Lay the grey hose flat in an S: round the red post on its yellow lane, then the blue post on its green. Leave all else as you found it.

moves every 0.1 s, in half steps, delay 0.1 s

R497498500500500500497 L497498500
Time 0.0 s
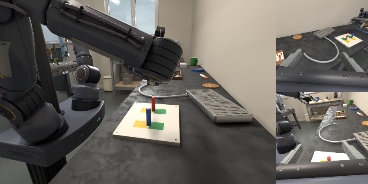C518 R507524379500530596600506498110e437474330 L494510511561532427423500436110e405466501

R500502513498502501500
R504508532494506502492
R507516557490510503500
R512520580484516505494
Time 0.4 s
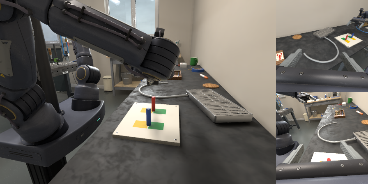C518 R508526384503532595600507495102e436473331 L494510511561532427423500436110e405466501

R516524595482518506500
R516524602480520507495
R516522602480522507500
R517520607479522506494
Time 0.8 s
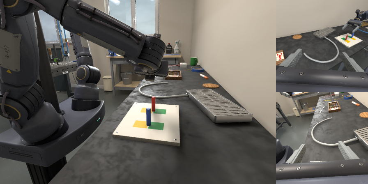C518 R512531402511543589598510482091e436469339 L493510511561532427423500436110e405466501

R517518607479520506500
R518516604480520507494
R516518605480522507500
R516518605479522506494
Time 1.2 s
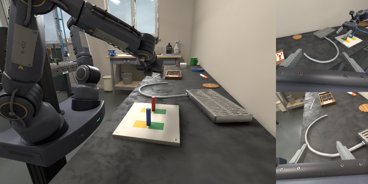C518 R516536429523559578593512464079e438467352 L494510511561532427423500436110e405466501

R516518602479520506500
R518518604480520507494
R516520602482522506500
R514522602481522504495
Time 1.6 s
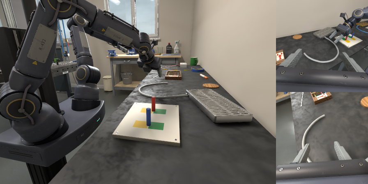C518 R520540451530571564585510449067e440467375 L494510511561532428423500436110e405466501

R514526602479520506500 L498498497
R515528601480520507495
R516532598482520506500
R514532592484518505497
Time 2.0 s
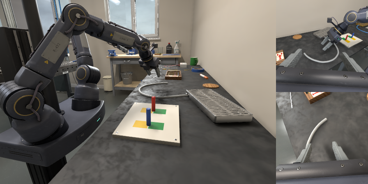C518 R524546474534581547576505435057e439476403 L494510511561532428423500436110e405466501

R509528576485516504500
R506522558488512504500
R502514533494508502500
R503506510
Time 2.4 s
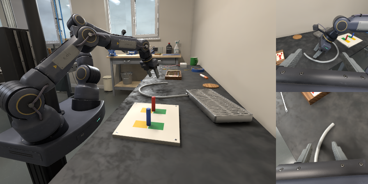C518 R526552489536587535569500428054e441493422 L494510511561532428423500436110e405466501

hold
hold
hold
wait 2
R496496498
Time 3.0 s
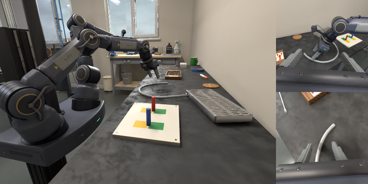C518 R526553490536587534568500427054e442495423 L494510511561532427423500436110e405466501

hold
hold
R498500497
hold
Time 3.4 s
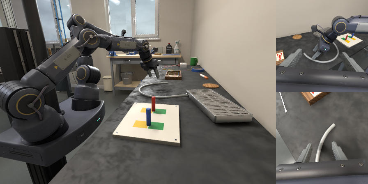C518 R526552490536587534568500427054e442495423 L494510511561532427423500436110e405466501

R499500498500500500496
R504510502
R509522508500500500492
R512532513
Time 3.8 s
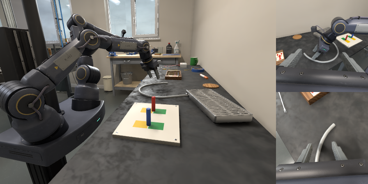C518 R527554490536587534568500427054e442496423 L494510511561532427423500436110e405466501

R512534513500498500491
R512528509
R510520507502500499496
R505514506
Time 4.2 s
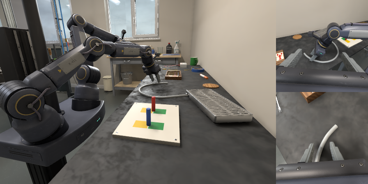C518 R530561493536587534569500428039e446503425 L494510511561532427423500436110e405466501

R504512505500500500494
R502508503
R503506500e498516507
hold
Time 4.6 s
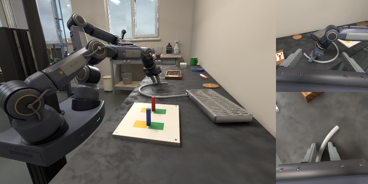C518 R531564494536587534569500427033e448507426 L494510511561532427423500436110e405466501

hold
R496498498500500500467
hold
hold
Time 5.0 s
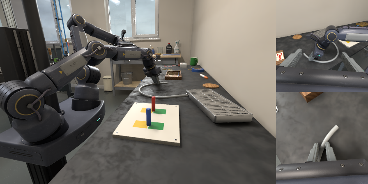C518 R531564494536587534569500428019e448507427 L494510511561532427423500436110e405466501

R499496498
hold
hold
R496496498
R484484499500494500500
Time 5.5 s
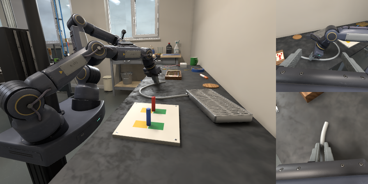C518 R531564494536587534569500427011e448507427 L494510511561532427423500436110e405466501

R469466498500488500500
R449446498498482501500
R429432495497476502500
R413432490497470502500
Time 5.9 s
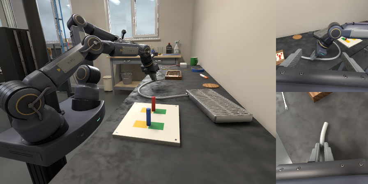C518 R525557494533587537574500433011e443500425 L494510511561532427423500436110e405466501

R404440484495468504500
R400450480494466505500
R398454474492464503500
R395458466492464503500
